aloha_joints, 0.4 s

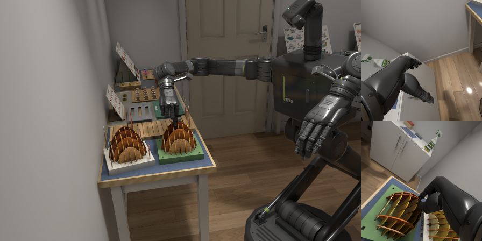R joints 96 59 -79 90 119 -63 -44, 539 -223 145, 6 15 -99, 34 93 16, 0, tips 16 34 124, 17 49 125, 7 45 63, -11 43 56, -22 42 51. L joints 107 81 -65 134 85 -91 53, 384 301 230, 0 0 -100, -100 0 0, 96, tips 15 12 123, 21 -106 124, 4 -106 125, -13 -107 122, -28 -104 102. Torso joints 191. Base. Camera 1027 755 629, -43 -81 -40, -87 49 -5
[1.875, 1.408, -1.128, 2.343, 1.485, -1.594, 0.917, 1.00, 0.015, 0.012, 0.123, 0.021, -0.106, 0.124, 0.004, -0.106, 0.125, -0.013, -0.107, 0.122, -0.028, -0.104, 0.102, 1.668, 1.024, -1.373, 1.578, 2.070, -1.101, -0.766, 0.00, 0.016, 0.034, 0.124, 0.017, 0.049, 0.125, 0.007, 0.045, 0.063, -0.011, 0.043, 0.056, -0.022, 0.042, 0.051, 0.191, 0.000, 0.000, 0.000]

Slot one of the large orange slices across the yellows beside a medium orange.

[1.875, 1.408, -1.128, 2.344, 1.485, -1.594, 0.918, 1.00, 0.015, 0.012, 0.123, 0.021, -0.106, 0.124, 0.004, -0.106, 0.125, -0.013, -0.107, 0.122, -0.028, -0.104, 0.102, 1.760, 1.042, -1.326, 1.565, 2.055, -1.170, -0.650, 0.10, 0.015, 0.030, 0.124, 0.015, 0.063, 0.125, 0.007, 0.044, 0.070, -0.010, 0.041, 0.060, -0.021, 0.039, 0.055, 0.191, 0.000, 0.000, 0.000]
